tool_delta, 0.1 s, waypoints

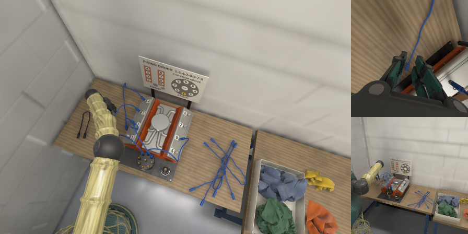R -380 1140 541, 23 97 7, 94 -24 25, 24. Base. Camera 1303, 6 91 40, 100 -6 0

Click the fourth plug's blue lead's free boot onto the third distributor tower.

R461506535501499502500 B500500500
